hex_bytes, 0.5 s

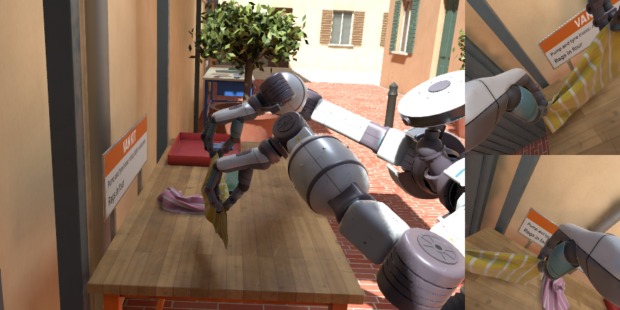R -30 350 1343, -25 97 0, -97 -25 0, 0, tips 22 51 151, 29 70 154, 6 70 153. L -3 423 1114, -21 98 -1, 98 21 0, 0, tips 22 -52 151, 30 -70 154, 6 -68 153. Base. Camera 1459, 1 26 97, 100 -4 0

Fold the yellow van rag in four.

7F25A88136657FF7FEFFF80080080080080080080080080080A9C787693F80F7F7FFF800800800800800800800800800800800800
